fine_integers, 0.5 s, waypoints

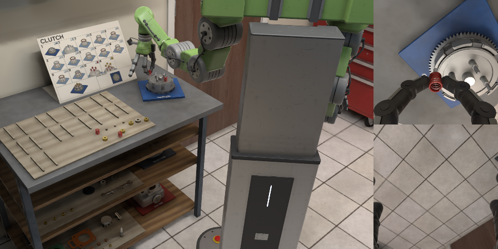R 350 -296 85, 0 0 -100, 0 100 0, 126, tips 18 -74 147, 18 74 147, -18 74 147, -18 -74 147. L 513 511 125, -1 0 -100, 93 -37 -1, 126, tips 18 102 129, 18 -104 128, -18 -13 147, -18 14 148. Base. Camera -1206 246 976, 83 3 -55, 6 -100 3
34950,-29637,8546,-1,-31403,8,12610,1844,-7383,14668,1842,7365,14673,-1842,7365,14673,-1842,-7364,14674,51253,51089,12454,-25984,-17545,108,12610,1842,10248,12876,1842,-10417,12771,-1842,-1333,14724,-1842,1382,14774,0,0,0

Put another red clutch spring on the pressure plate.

34897,-29607,8566,-2,-31401,-17,12610,1844,-7381,14668,1842,7362,14674,-1842,7362,14674,-1842,-7362,14674,57082,48775,12283,-26947,-16108,35,12610,1842,10205,12935,1842,-10493,12597,-1842,-99,14259,-1842,112,14293,-6,-5,0
